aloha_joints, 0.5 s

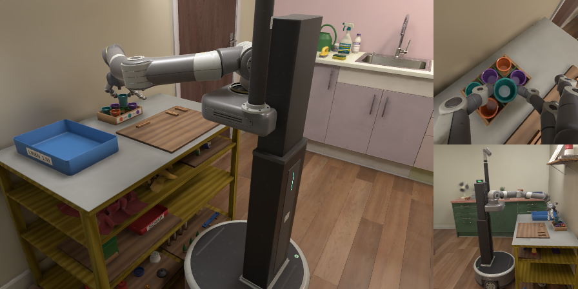R joints -52 95 -89 84 70 63 85, 799 -7 925, 42 -39 -82, -67 -74 1, 45, tips 0 -36 176, 30 105 171, 0 32 178, -30 107 171. Torso joints 815. Base. Camera -483 980 1433, 51 -73 -45, -82 -58 2
[-0.903, 1.659, -1.552, 1.465, 1.224, 1.105, 1.481, 0.30, 0.000, -0.036, 0.176, 0.030, 0.105, 0.171, 0.000, 0.032, 0.178, -0.030, 0.107, 0.171, 0.815, 0.000, 0.000, 0.000]

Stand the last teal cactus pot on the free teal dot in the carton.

[-0.898, 1.743, -1.517, 1.438, 1.305, 1.051, 1.522, 0.20, 0.000, -0.031, 0.175, 0.030, 0.106, 0.170, 0.000, 0.026, 0.177, -0.030, 0.114, 0.166, 0.816, 0.000, 0.000, 0.000]
